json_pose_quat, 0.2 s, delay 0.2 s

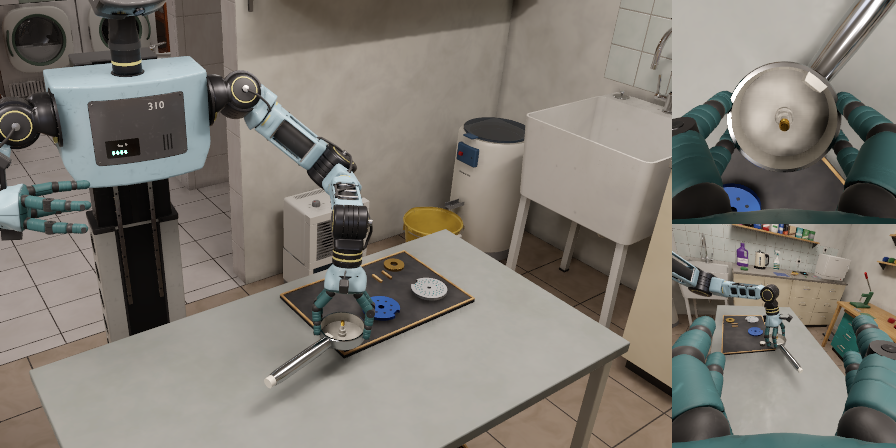R 436 -171 400, 20 98 -7, 97 -18 18, 112, tips 19 -66 131, 19 66 131, -19 66 131, -19 -66 131. L 536 278 78, 23 -15 -96, -53 -85 0, 83, tips 19 49 132, 19 -49 132, -19 -49 132, -19 49 132. Base. Camera 1518 -270 932, -77 41 -48, 45 89 3
{"right": {"position": [0.436, -0.171, 0.400], "rotation": [0.384, -0.523, -0.512, -0.563], "gripper": 0.112, "thumb": [0.019, -0.066, 0.131], "index": [0.019, 0.066, 0.131], "middle": [-0.019, 0.066, 0.131], "ring": [-0.019, -0.066, 0.131]}, "left": {"position": [0.536, 0.278, 0.078], "rotation": [0.040, 0.952, -0.274, 0.133], "gripper": 0.083, "thumb": [0.019, 0.049, 0.132], "index": [0.019, -0.049, 0.132], "middle": [-0.019, -0.049, 0.132], "ring": [-0.019, 0.049, 0.132]}, "base": [0.000, 0.000, 0.000]}

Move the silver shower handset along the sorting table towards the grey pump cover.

{"right": {"position": [0.436, -0.172, 0.400], "rotation": [0.383, -0.522, -0.513, -0.564]}, "left": {"position": [0.566, 0.176, 0.057], "rotation": [0.058, 0.913, -0.376, 0.146], "gripper": 0.068, "thumb": [0.019, 0.029, 0.131], "index": [0.020, -0.014, 0.129], "middle": [-0.018, -0.015, 0.129], "ring": [-0.018, 0.014, 0.129]}}
